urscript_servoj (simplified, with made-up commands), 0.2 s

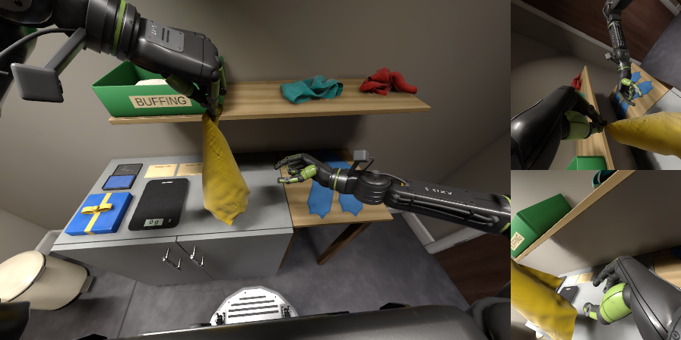R joints 69 74 -92 127 -10 -3 161, 415 -104 1009, -2 95 -30, 100 2 -1, 19, tips 15 23 125, 15 71 126, 6 43 74, -10 40 66, -22 39 60. L joints 98 41 -54 113 104 -72 -22, 402 45 1225, 43 -18 -89, 8 98 -17, 0, tips 11 -42 125, 24 -44 123, 6 -45 63, -10 -43 56, -22 -42 51. Torso joints 413. Base. Camera 101 -7 1380, 67 -5 -74, -8 -100 0
right: servoj([1.1982, 1.2926, -1.6015, 2.2240, -0.1666, -0.0472, 2.8124])
right: rq_move(204)
right: set_thumb([0.015, 0.023, 0.125])
right: set_index([0.015, 0.071, 0.126])
right: set_middle([0.006, 0.043, 0.074])
right: set_ring([-0.010, 0.040, 0.066])
right: set_little([-0.022, 0.039, 0.060])
left: servoj([1.7081, 0.7209, -0.9482, 1.9721, 1.8142, -1.2634, -0.3779])
left: rq_move(255)
left: set_thumb([0.011, -0.042, 0.125])
left: set_index([0.024, -0.044, 0.123])
left: set_middle([0.006, -0.045, 0.063])
left: set_ring([-0.010, -0.043, 0.056])
left: set_little([-0.022, -0.042, 0.051])
set_torso([0.413])
set_base([0.000, 0.000, 0.0000])

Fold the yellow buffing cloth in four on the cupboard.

right: set_thumb([0.015, 0.022, 0.125])
right: set_middle([0.006, 0.043, 0.073])
right: set_ring([-0.010, 0.040, 0.067])
right: set_little([-0.021, 0.039, 0.060])
left: servoj([1.6749, 0.6966, -0.9195, 1.9235, 1.8939, -1.2939, -0.5397])
left: set_thumb([0.016, -0.060, 0.120])
left: set_index([0.019, -0.036, 0.120])
left: set_middle([0.006, -0.044, 0.063])
left: set_little([-0.021, -0.042, 0.051])
